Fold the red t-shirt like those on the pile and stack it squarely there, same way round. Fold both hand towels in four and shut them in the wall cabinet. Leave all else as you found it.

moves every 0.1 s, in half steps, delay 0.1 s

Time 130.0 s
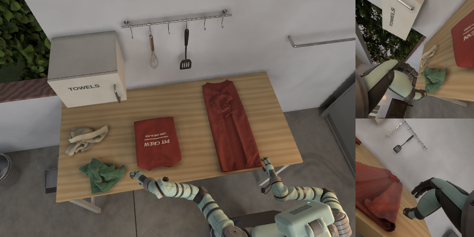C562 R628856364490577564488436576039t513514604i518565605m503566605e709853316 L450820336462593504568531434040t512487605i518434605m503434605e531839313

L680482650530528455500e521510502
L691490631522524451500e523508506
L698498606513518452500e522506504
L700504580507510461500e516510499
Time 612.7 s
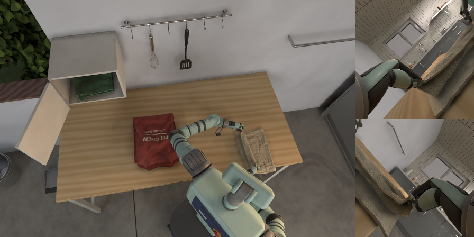C562 R618865358558576529568435535000t513535603i519545605m507544604e626844280 L604865423565576494424565508000t514463605i519456606m502460605e497832394

R495512496e485510493 L496510498
L498502497
R500498497
hold
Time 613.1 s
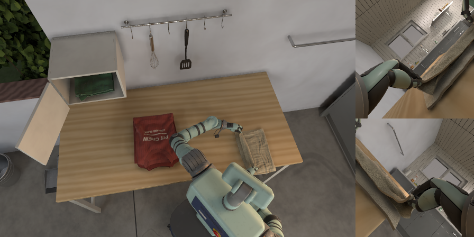C562 R617868358560574531566433534000t513535603i519545605m507544604e624845279 L603869423567574493426567507000t514463605i519456606m502460605e498835390

hold
hold
hold
L502496499
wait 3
R517472503496500505500 L517470503500500507500e503470532
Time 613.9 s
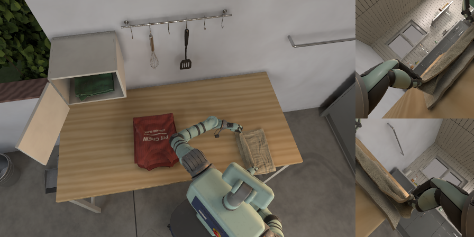C562 R617868358559574531566433534000t513535603i519545605m507544604e624845279 L603868423567574493426567507000t514463605i519456606m502460605e498835391

R536446509495500511500 L536446506502500513500e509444559
R544438511495500513500 L545438508501500516500
R543438509492500513500 L545436508500500514500
R540438509494500512500 L542436507502500513500t501477490i496519492m502506497
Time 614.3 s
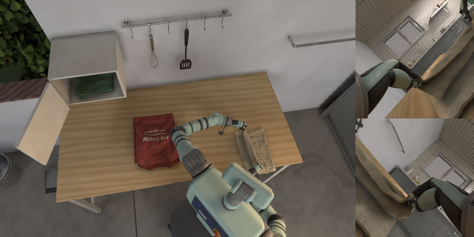C562 R625858360553580527571440537000t513535603i519545605m507544604e631842280 L610859425559580494420560508000t514463605i519456606m502460605e502821404

R543438509494500512500e530478511 L539436507503502515500t501481492i497516493m502505497
R543444509494500512500e531474513 L540442509500500514500
R545452508495500511500 L543450509502500513500t501477490i496519492m501507496
R545454508495500511500 L545452508502500513500t501479491i497518492m500506496
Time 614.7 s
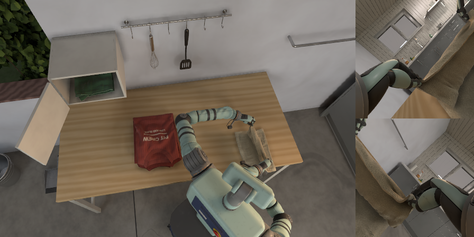C562 R633847362546586523576449540000t513535603i519545605m507544604e635838282 L618848427552585495415552508000t514463605i519456606m504460605e508809412

R546454510495502511500 L546452507502500513500t502475489i497520491m500507496
R543454509495502511500 L545452508501500512500t501476489i496519491
R543454509494500509500e525472514 L543452506501500512500t501479491i497518492m500506496
R545454508494500509500e527468515 L543452506502500513500t500481492i497517493
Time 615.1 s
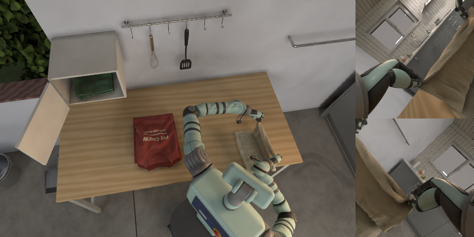C562 R642838365538590520581457541000t513535603i519545605m507544604e639834284 L628838429543590495410544509000t514463605i519455606m505459606e519798417

R547456508495500511500 L546456507502500513500t500481492
R550470509497500509500 L552470508502500510500t501477490i497519491m501507496e565478499
R555488508497500507500 L556486507503500508500t502474487i496522490m501508495e571488494
R557494509497500507500 L557494509502500506500t502470484i496524488m501510494
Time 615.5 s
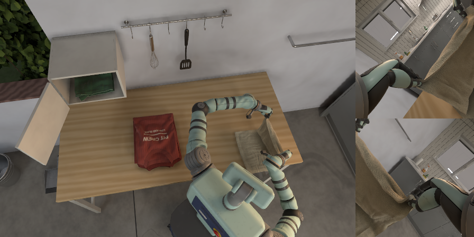C562 R653830367531594516583465543000t513535603i519545605m507544604e645827286 L638830432535594496407535510000t514463605i519455606m504459605e532791418

R559494508497500507500 L557494509500500507500t503467482i496526486m500511493
R557494509497500507500 L556494507501498509500t503464478i495528484m500512492
R553496507498500504500e528466495 L552498505503498508500t504463477i495529483m502512492
R531514503e519480492 L533512502m502511493
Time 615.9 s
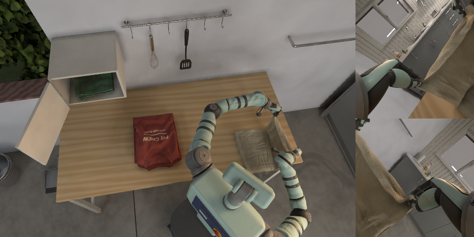C562 R667830370526596513585471544000t513535603i519545605m507544604e653819285 L653830434528596496405528509000t515462605i519455606m503460605e552790413

R505526497 L506524498
R478516493502500499500 L478516496502500496500t503466480i495527485m502510494
R460500491502500496500 L459500494501500494500t501472486i496523489m501508496
R452492490503500493500 L451492493500500493500t500479491i497518492m501505497
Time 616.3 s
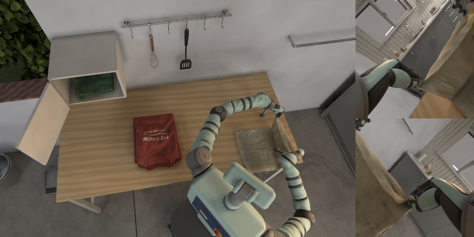C562 R667834370526596513585471544000t513535603i519545605m507544604e652821284 L653834435529596497405529510000t515462605i519456606m503461605e548792414

R452496490503500493500 L452494490500500493500t501476488i496520490m501506496
R456510489504500492500 L453508489499500491500t501472486i496523489m501508495
R456524489504500492500e484520494 L456524489499500491500t502469483i496525487m501509494
R456530489504500492500 L457530491498500490500t503466480i495527485m502510494
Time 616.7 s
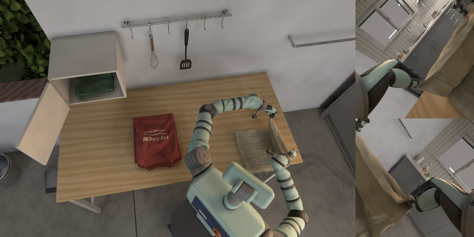C562 R657835368531594516583465543000t513535603i519545605m507544604e647827284 L643835433535594497407535509000t515462605i519456606m502461605e535795417

R456532489504500492500 L457530491498500490500t503467481i495526486m502509494
R456530489506500491500 L457530491499500488500t502472486i496522489m501507496
R459530490506500491500 L459530490499500488500t501473487
R459534490504500492500 L459534490499502491500t500481492i497516493m501504497
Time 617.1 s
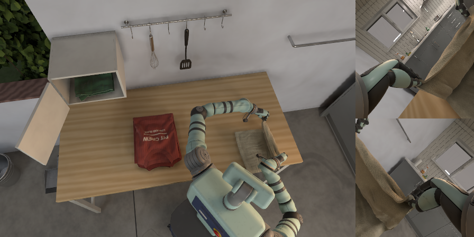C562 R648843367538590520580457541000t513535603i519545605m507544604e642832282 L634843432543590496410543509000t515463605i519456606m503461605e524803416

R462534490503500491500e483516497 L462536490499502491500
R463534489505500489500e484514499 L462534490499500488500
R463534492506500491500e482516498 L462534490499500488500
R462534490504500492500e477516499 L463534492499500488500i497517493
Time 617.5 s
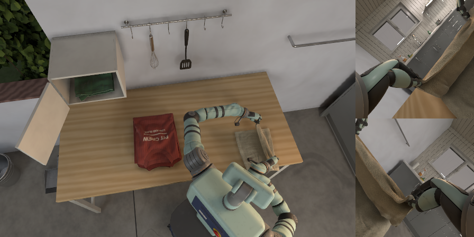C562 R640850366544587522577451540000t513535603i519545605m507544604e639835281 L626850430549587495413549509000t515463605i519455606m503460605e517810413

R462534490504500492500 L463534492499500488500
R464532491504500492500 L463532492499500491500
R467530491504500492500 L465528492499500491500
R470528492504500492500 L468526493499500491500e479534473
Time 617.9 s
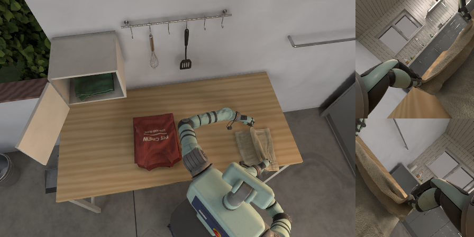C562 R632858364549583525574445538000t513535603i519545605m507544604e633839281 L618858429555583494417556508000t515463605i520456606m503460605e510820407

R468528493504500492500 L468526493500500490500e481532472
R467526491504500492500 L470528492500500490500
R469524490504500492500 L470526492499500491500
R475520493504500495500 L474520491498500494500
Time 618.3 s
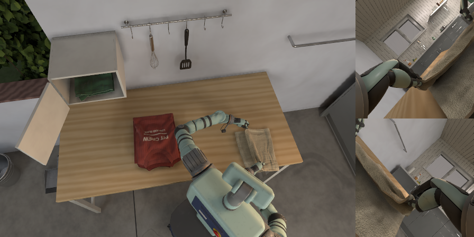C562 R624865363555579528570438536000t513535603i519545605m507544604e626843281 L610865428562578494422562508000t515463605i520456606m503460605e504830398

R482514495502500496500 L481514494499500496500
R484512494502500496500 L485512496499500496500
R485512493502500496500 L485510496501500494500
R487510495502500496500 L485510496
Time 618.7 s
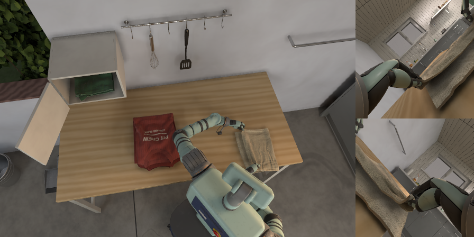C562 R620868362557576530568435535000t513535603i519545605m507544604e624844281 L606869428565576493424565507000t515463605i520456606m503460605e503832395

R485510496502500496500 L487508495499500496500
Re495500506 L492504496
R498500497
hold
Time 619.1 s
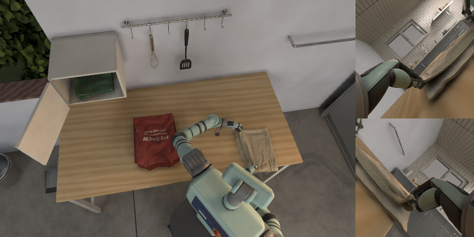C562 R618871362560574530566433534000t513535603i519545605m507544604e621845281 L604871427567574493426567507000t515463605i520456606m503461605e502835392

hold
hold
R520478501499500506500 L517474500500500507500
R539458504495500511500 L536452502502500513500
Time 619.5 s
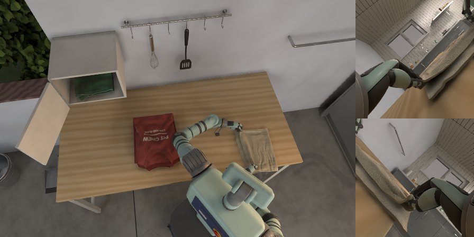C562 R618871362559574530566433534000t513535603i519545605m507544604e622845281 L604871427567574493426567507000t515463605i520456606m503461605e502835392

R546452507492500513500 L546444502503500515500t500479491i496518492m501505497
R549454507494500512500e539478504 L547444504501500516500t500481492i496516493
R546452507494500512500e541476506 L544444504501500516500
R546452507495502513500e535478505 L544442504502500513500t500477489i496519491m500506496
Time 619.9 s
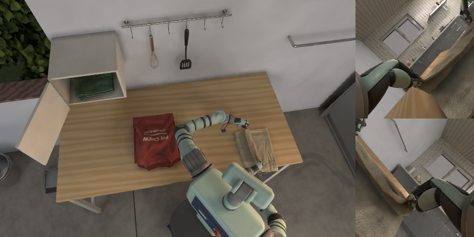C562 R629861364551582527572442538000t513535603i519545605m507544604e632840281 L614859428557582494418557508000t515463605i520456606m505460605e507820406

R550446509495502513500e533476506 L549438507500500514500t499481492i496516493m499506497
R556438510493500515500e536472509 L556432510501500516500
R557436512493500515500e534470510 L560430512503500518500t500477489i496519491m500507496
R558436510492500513500e531468513 L560430512503500518500t502474487i498522489m501507496
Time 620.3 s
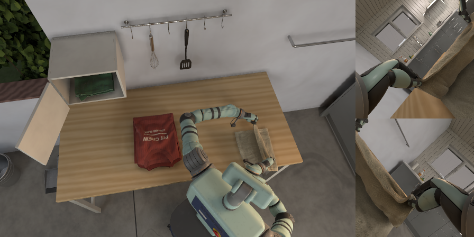C562 R640849366542588522579453540000t513535603i519545605m507544604e639835283 L625847431547588495412547509000t514463605i517455606m503461604e518804415

R558434510492500513500e529466517 L558430510501500516500t502470485i498524488m502508496
R557438512493500515500e529464517 L560434509501500516500t502467481i496526486m501510494
R558456510494500512500e530464511 L563450510503500515500t501473487i496521490m501507496
R563476510495500511500e532464504 L566468510504500512500t501474487
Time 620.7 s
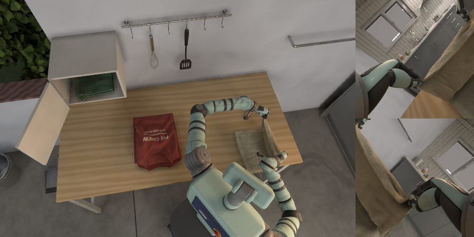C562 R651838369533593517583463543000t513535603i519545605m507544604e644829285 L637835433537593496408537509000t515463605i519455606m502462604e530794418

R566486510497500509500e533464502 L567476509502500510500t501470485i496524488m501507496
R563488510496500508500e530464501 L565480509502500510500t502467481i495526486m501508494
R545500505e522474500 L548496506t502464478i495528484m501510493
R528514502 L528512502501498502500t503463477
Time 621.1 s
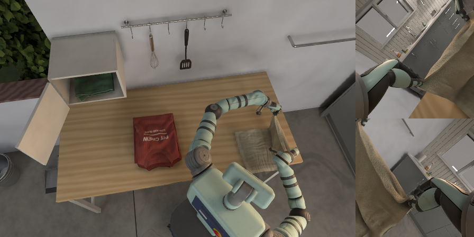C562 R666835372525596513585472544000t513535603i519545605m507544604e652820286 L653830436528596497405528510000t516463605i519456606m505461605e553790413

R523522501 L519516499
R522522500500500500500 L519516499t503463477i495529483
R523522501 L520518501t502465480i496527485m501509494
R523522501 L520518501t503464479i495528485
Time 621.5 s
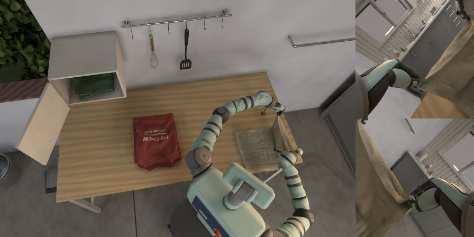C562 R672840373525596512585472544000t513535603i519545605m507544604e653819284 L658834437528596497404528510000t515462605i519456606m503462604e560793409

R513514498 L512510499t503463477i495529483m501510493
hold
R498496497 Lt502465480i495527485m501509494
L495496496t501472486i496523489m501507496
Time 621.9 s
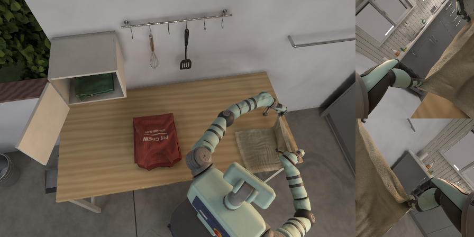C562 R674843373525596513585472544000t513535603i519545605m507544604e654819283 L660837438528596497404528510000t516462605i519455606m504462604e563793407

Lt499480491i497518492m500504497
Lt499481492i497517493m501503498
L497496495
hold
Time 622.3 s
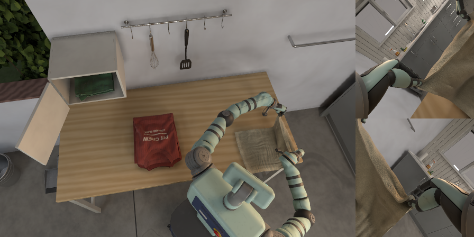C562 R674843373525596513585472544000t513535603i519545605m507544604e654819283 L660837438528596497404528510000t515463605i519455606m503462604e563793407

L497496495
Lm500504498
hold
hold
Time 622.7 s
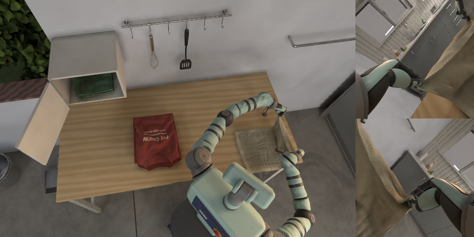C562 R674843373525596513585472544000t513535603i519545605m507544604e654819283 L660837438528596497404528510000t515463605i519455606m503462604e563794407

R477468494502500499500 L477468494500500497500
R454440490502500496500 L456440489501500494500
R443430488504500495500e488502518 L445430487500500493500t500479491i497518492
R443430488504500495500e484500523 L443432488498500494500t500475488i497521490m501505496
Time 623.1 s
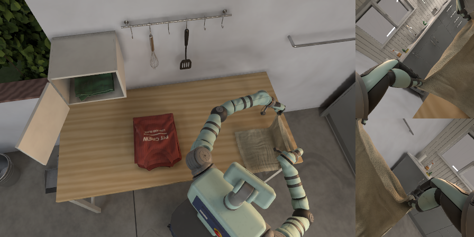C562 R668835372527595514585470544000t513535603i519545605m507544604e652820284 L655829437530595498405530510000t515463605i519455606m503462604e554791412

R449430489501500494500e476504529 L446432486498500494500t501472486i496523489m501506496
R450432488501500494500e470506533 L451432485498502494500t502468483i496525487m501507495
R450432488503502493500e466506536 L452430487498502494500t502465480i496527485m502508495
R453430489504502492500 L453428489500500493500t503463477i495529483m500510493
